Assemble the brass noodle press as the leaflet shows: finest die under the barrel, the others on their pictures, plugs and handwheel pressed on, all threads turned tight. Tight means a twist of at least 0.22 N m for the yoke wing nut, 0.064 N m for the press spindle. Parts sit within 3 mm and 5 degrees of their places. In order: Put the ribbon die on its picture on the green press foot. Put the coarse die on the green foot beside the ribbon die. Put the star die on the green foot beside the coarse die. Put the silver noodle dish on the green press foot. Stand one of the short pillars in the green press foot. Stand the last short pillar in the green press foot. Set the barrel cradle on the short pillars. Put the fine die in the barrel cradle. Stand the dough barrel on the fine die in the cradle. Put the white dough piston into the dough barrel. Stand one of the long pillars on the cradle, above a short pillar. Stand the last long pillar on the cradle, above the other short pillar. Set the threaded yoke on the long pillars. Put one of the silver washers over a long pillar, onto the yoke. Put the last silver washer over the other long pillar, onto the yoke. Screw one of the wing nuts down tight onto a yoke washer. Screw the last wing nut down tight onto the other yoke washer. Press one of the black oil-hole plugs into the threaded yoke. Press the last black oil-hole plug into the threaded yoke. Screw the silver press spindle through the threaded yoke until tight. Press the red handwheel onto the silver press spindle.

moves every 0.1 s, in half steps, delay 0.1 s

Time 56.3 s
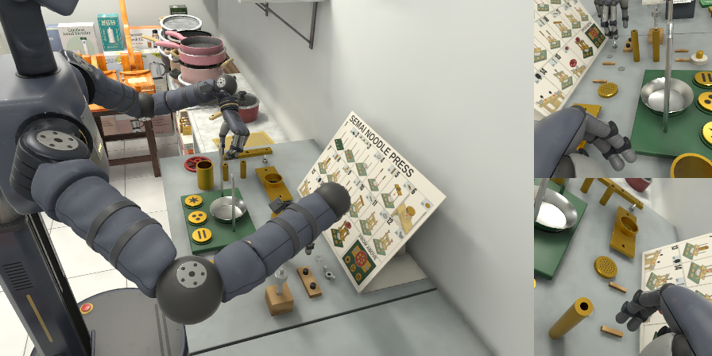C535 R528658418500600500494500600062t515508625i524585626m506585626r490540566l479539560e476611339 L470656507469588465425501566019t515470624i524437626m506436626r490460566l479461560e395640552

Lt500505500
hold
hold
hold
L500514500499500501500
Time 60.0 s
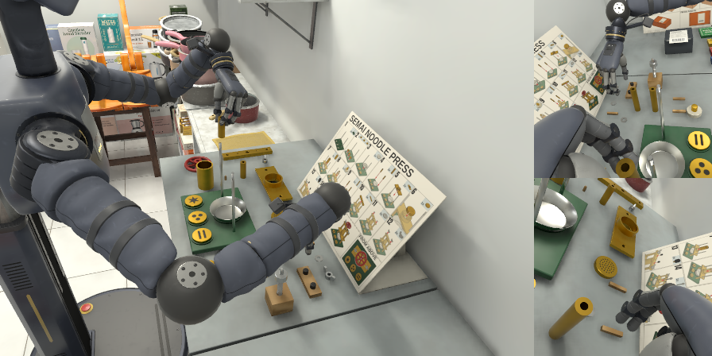C535 R528658418500600500494500600062t515508625i524585626m506585626r490540566l479539560e477611339 L471615485476592469424502565010t515466624i525441626m505440626r490458557l478458551e415626551

L499494456500500497500
L500506482
hold
L499500501
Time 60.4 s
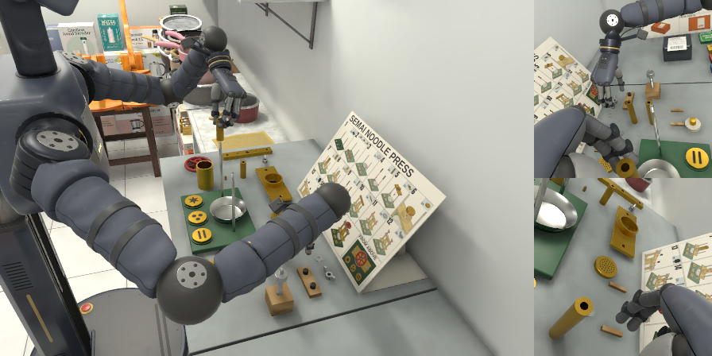C535 R528658418500600500494500600062t515508625i524585626m506585626r490540566l479539560e477611339 L471613477478593470424503565010t515466624i525441626m506440626r490458556l478458551e421624547

hold
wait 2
L499500501501500499500
L500500503
L501500501
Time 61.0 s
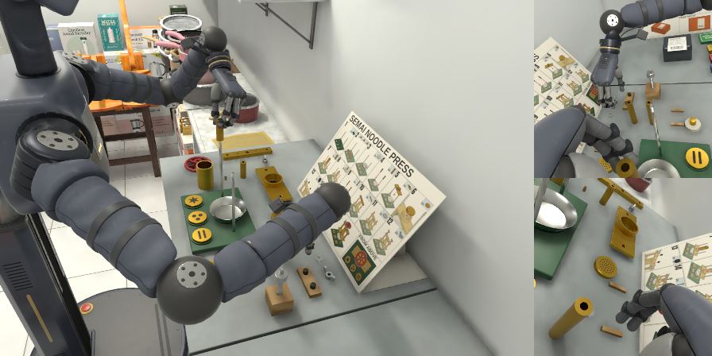C535 R528658418500600500494500600062t515508625i524585626m506585626r490540566l479539560e476611339 L471613477478593470424504565010t515466624i525441626m506440626r490458556l478458551e421624547

hold
Li497510496r500499499
hold
L499500499
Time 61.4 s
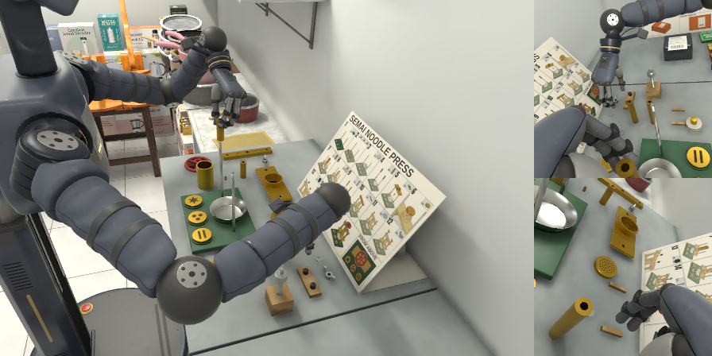C535 R528658418500600500494500600062t515508625i524585626m506585626r490540566l479539560e476611339 L471613477478593470424503565010t515466624i524441625m505440626r490458556l478458551e421624547

L497504500
L497508500
L497508500499500499500
L499508499
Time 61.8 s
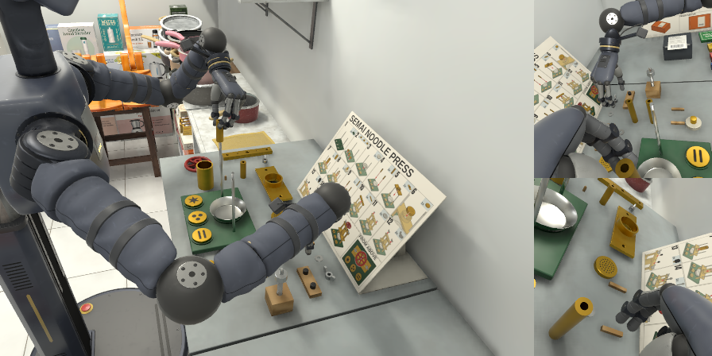C535 R528658418500600500494500600062t515508625i524585626m506585626r490540566l479539560e476611339 L471614477478593470424504565010t515466624i524441625m505440626r490457556l478458551e420625547

L499508499
L500508500
L499508501
L500500500
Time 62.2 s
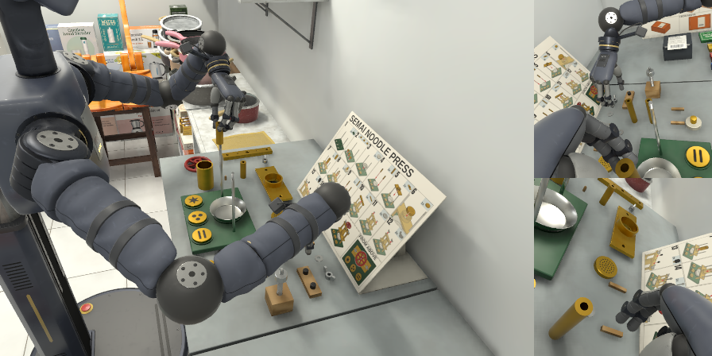C535 R528658418500600500494500600062t515508625i524585626m506585626r490540566l479539560e476611339 L470616477479593469424505565010t516466624i524441625m505440625r490457556l478458551e419626547

L500498500
hold
hold
hold
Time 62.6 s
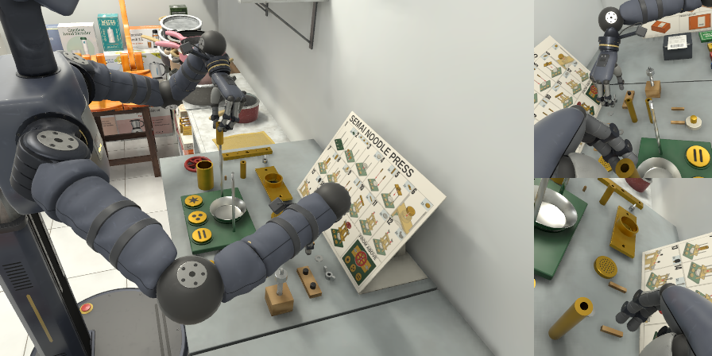C535 R528659418500600500494500600062t515508625i524585626m506585626r490540566l479539560e476611339 L471616477479593469424504565010t516466624i524441625m505440625r490457556l478458551e419626547

hold
hold
L499494501t500481493
L499490501
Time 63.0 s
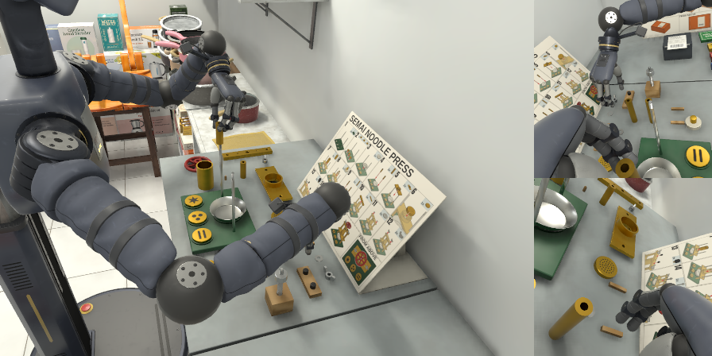C535 R528658418500600500494500600062t515508625i524585626m506585626r490540566l479539560e477611339 L470616477479593469424504565010t516466624i524441625m505440625r490457556l478458551e419626547

hold
hold
hold
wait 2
L499498499
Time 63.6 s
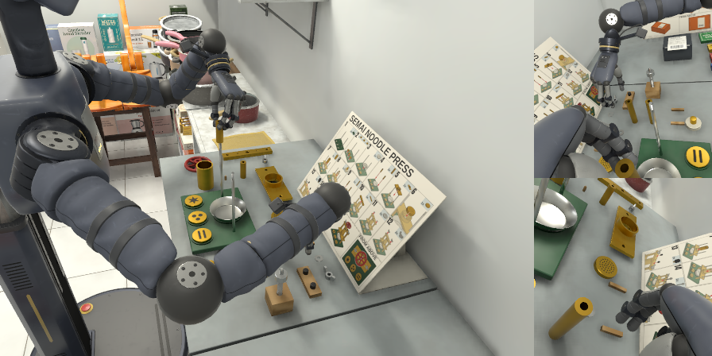C535 R528658418500600500494500600062t515508625i524585626m506585626r490540566l479539560e476611339 L470615477479593469424504565010t515466624i524441625m505440625r490457556l478458551e420625548

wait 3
L501500499
L501502499506500500500
L500506500
L499508499
